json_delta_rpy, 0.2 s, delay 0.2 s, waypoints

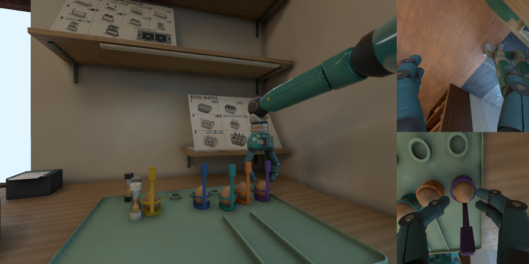R 400 -610 80, -5 2 -100, -58 -81 1, 42, tips 0 -30 145, 12 29 147, -12 28 147. L 246 470 242, 0 0 -100, 0 -100 0, 126, tips 0 75 145, 12 -74 147, -12 -74 147. Base. Head -46 0. Camera 167 -65 230, 70 -72 0, -72 -70 0

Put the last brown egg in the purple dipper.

{"right": {"position": {"x": 2.8, "y": 9.0, "z": 5.3}, "rotation": {"roll": 0.0, "pitch": 0.1, "yaw": 0.0}, "thumb": {"thumb_x": 0.0, "thumb_y": 1.7, "thumb_z": 0.0}, "index": {"index_x": 0.0, "index_y": -0.3, "index_z": 0.0}, "middle": {"middle_x": 0.0, "middle_y": -0.4, "middle_z": -0.1}}, "left": {"position": {"x": 0.2, "y": -0.4, "z": -0.1}, "rotation": {"roll": 0.0, "pitch": 0.2, "yaw": 0.0}}, "base": {"forward": 0.1, "left": 0.7, "turn_left": 0.0}}
